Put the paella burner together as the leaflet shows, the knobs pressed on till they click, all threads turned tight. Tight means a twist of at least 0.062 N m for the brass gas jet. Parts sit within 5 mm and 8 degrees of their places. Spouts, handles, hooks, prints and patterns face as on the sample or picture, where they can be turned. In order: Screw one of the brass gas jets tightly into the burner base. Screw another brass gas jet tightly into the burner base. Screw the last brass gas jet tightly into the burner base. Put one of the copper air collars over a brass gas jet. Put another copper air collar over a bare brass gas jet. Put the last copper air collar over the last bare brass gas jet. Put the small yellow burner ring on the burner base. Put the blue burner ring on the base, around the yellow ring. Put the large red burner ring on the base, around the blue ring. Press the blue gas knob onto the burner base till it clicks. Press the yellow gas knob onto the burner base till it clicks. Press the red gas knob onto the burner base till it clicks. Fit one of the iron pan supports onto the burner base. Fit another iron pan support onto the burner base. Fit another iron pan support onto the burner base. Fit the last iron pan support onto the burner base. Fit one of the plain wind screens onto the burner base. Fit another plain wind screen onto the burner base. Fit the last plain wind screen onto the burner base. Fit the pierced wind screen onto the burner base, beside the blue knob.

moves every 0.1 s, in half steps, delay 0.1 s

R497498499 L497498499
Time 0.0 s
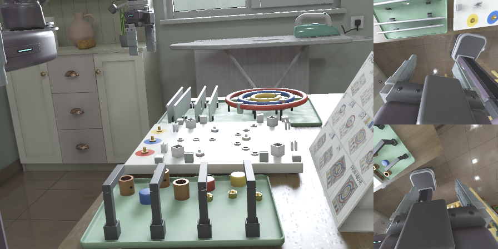C516 R420521378499600501457500410094e383414409 L456534583499600499456499410094e425422552

B502503500
B506512501
R501500502 B512524502
B517535502
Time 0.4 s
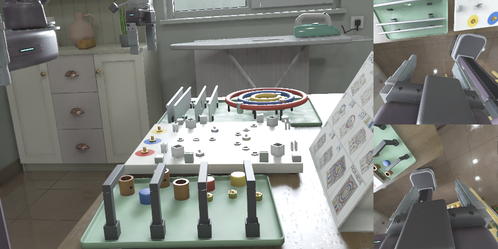C516 R424521381500600501457501410094e388414412 L459533586500600500456500410094e429422556

B522544502
B525551503
B527555503
B528557503
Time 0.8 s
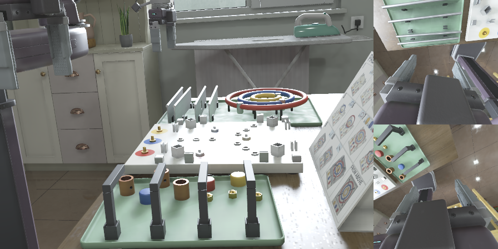C516 R445521397499600501458500409094e407414427 L478534602499600499457499410094e448422571

B526554503
B524550504
B521543503
B517534502
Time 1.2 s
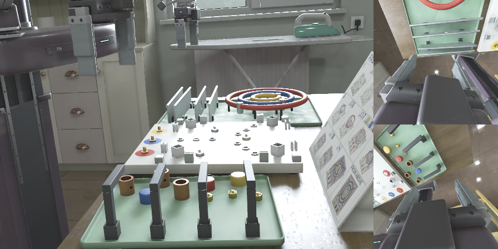C516 R466520413499600500459500409094e427414443 L497534619499600499458499409094e466422587

B511523501
B506511501
hold
hold
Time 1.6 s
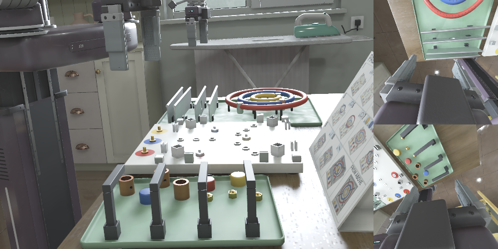C516 R471521418499600500459500409094e433414447 L502534623499600499458499409094e471422591

hold
hold
hold
L501500502
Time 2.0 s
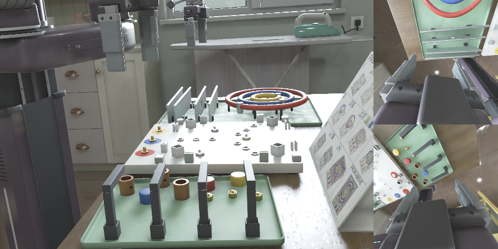C516 R471521417499600501459500409094e433414447 L501534623499600499458499409094e471422591

hold
hold
R504502503500488500500
R512510510500472500500
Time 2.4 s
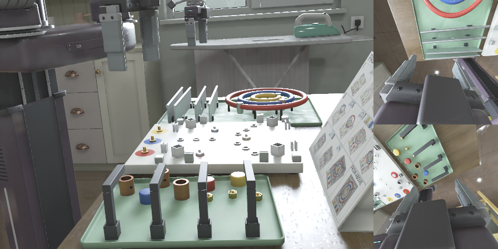C516 R471521418499600501462500407094e433414447 L501534623499600499458499409094e472423591

R523534518500452500500
R533560524500434500460
R537580528502422499460
R540588529501416497460
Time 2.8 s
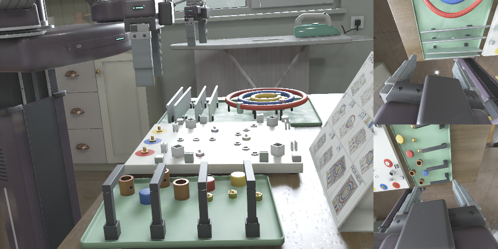C516 R478533423498600501508501400054e443421445 L502534623499600499458499409094e471422591

R540590529499416498478
R538592530499414498500
R539592532501416497500
R540590529501418497500
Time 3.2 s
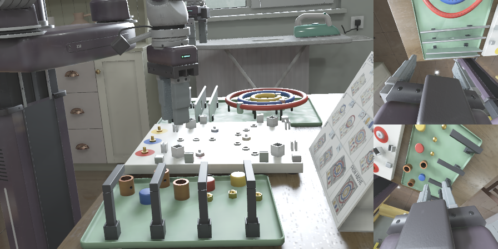C516 R487553429498600501566502424032e456435444 L502534623499600499458499409094e471422591

R540592529501416497500
R537590528499420498500
R532586526499430498500
R526580520501442497500
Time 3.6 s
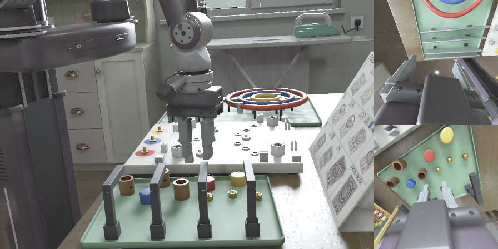C516 R494569434498600500594502465032e466449446 L502534623499600499458499409094e472422591

R499504498500498500500
hold
hold
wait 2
R502482499
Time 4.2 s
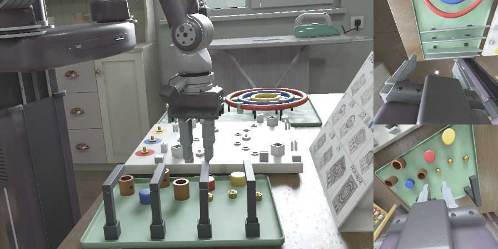C516 R494569434498600500594502466031e466449446 L502534623499600499458499409094e471423591

R503468501502494499500
R505470506502484499500
R512482510501476497500
R514508511501470497500
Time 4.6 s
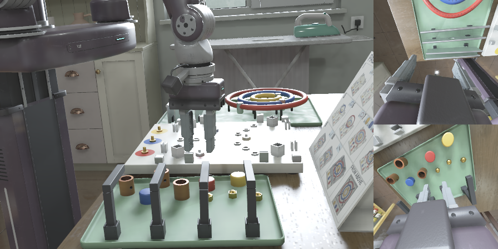C516 R495564435499600500597501474032e465445447 L502534623499600499458499409094e471422591

R514538511501470497500
R508566507499480498500
R504578503499490498500
R498568501
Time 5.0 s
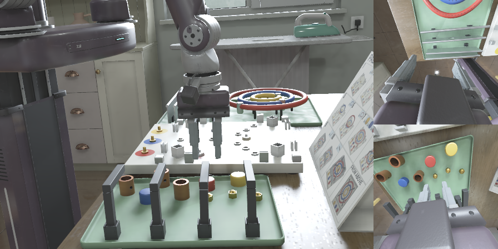C516 R498574437499600500600501492032e470457447 L502534623499600499458499409094e471422591

R496546500
R497522499
hold
R497498499
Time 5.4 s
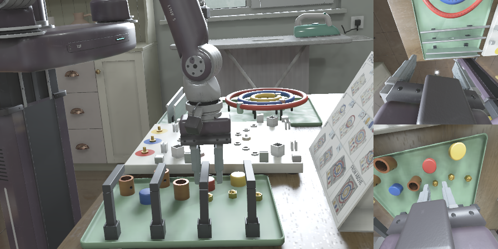C516 R498583438500600500600500493032e471462447 L502534623499600499458499409094e471422591

hold
hold
hold
R496498497
R496496497
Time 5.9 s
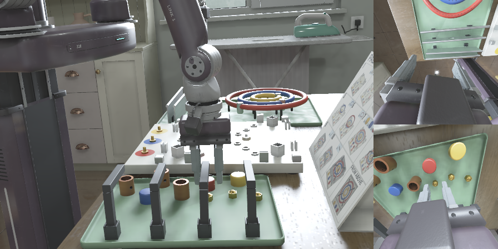C516 R498583437500600500600500493032e471462447 L502534623499600499458499409094e471422591

hold
hold
hold
R496510502
R495520503501500502500
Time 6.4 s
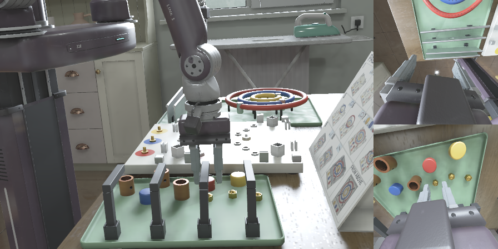C516 R498583437500600500600500493032e471462447 L502534623499600499458499409094e471422591

R496528502
R497534499
R497532499
R497524499
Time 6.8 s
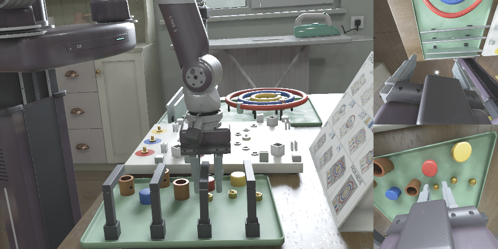C516 R497590438499600501600501493032e472469446 L502534623499600499458499409094e471422591

R497512499
hold
hold
hold
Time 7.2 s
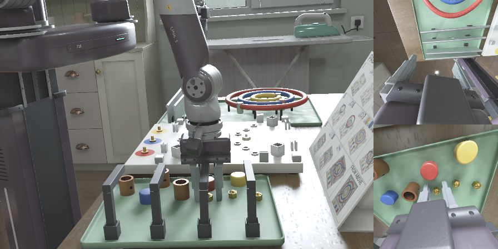C516 R497592438499600501600501493032e472471446 L502534623499600499458499409094e471422591

R499498498500500500480
hold
hold
hold
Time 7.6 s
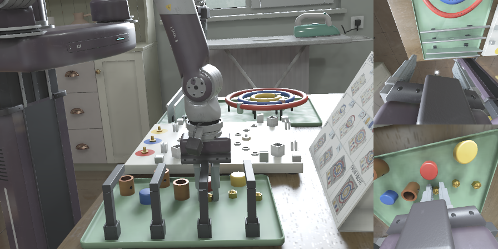C516 R497592438499600501600501493017e472471446 L502534623499600499458499409094e471422591

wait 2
R499482503
R499462507500496500500
R499444525500484500500
R502434548502472499500
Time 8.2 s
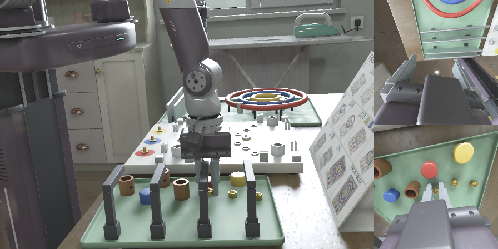C516 R498587439499600500600501495017e472464449 L502534623499600499458499409094e471422591

R506442576502458499500
R507462596501446502500
R510482605501438502500
R511494612502436499500
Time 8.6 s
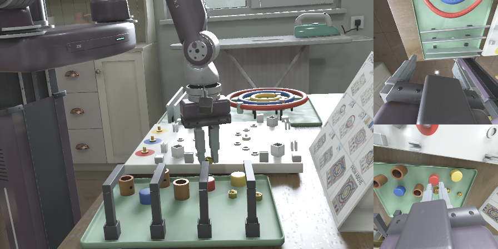C516 R499577456499600500596501529017e472455462 L502534623499600499458499409094e471422591

R509498613502436499500
R510498610502436499500
R510498610502436499500
R509500613502436499500
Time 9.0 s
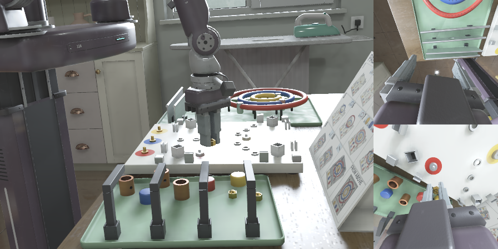C516 R502576480499600500571501570017e473455480 L502534623499600499458499409094e471422591

R509500613502436499500
R509500613500436500500
R511500612500436500500
R510500610503436501500
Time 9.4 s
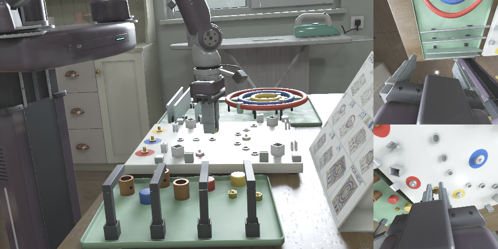C516 R504576504499600499531501595017e471459496 L502534623499600499458499409094e471422591

R510504605503438501500
R508508593502446499500
R505514570502460499500
R502518544502476499500
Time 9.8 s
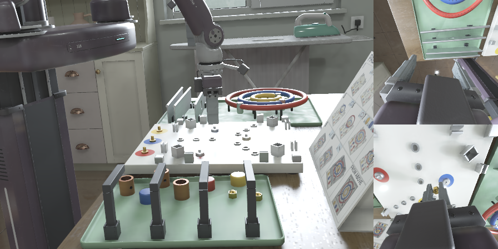C516 R506578525499600499489501599017e469466507 L502534623499600499458499409094e471422591

R500512518502488499500
R498502505
hold
hold
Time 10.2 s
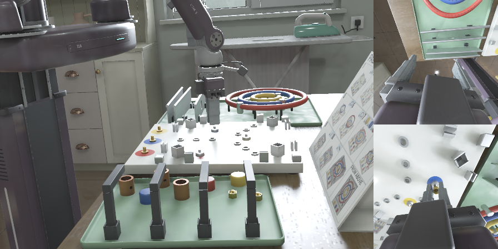C516 R506580529499600500481500598017e469468509 L502534623499600499458499409094e471422591

R495502496
R495506494
R495508496
R496508497
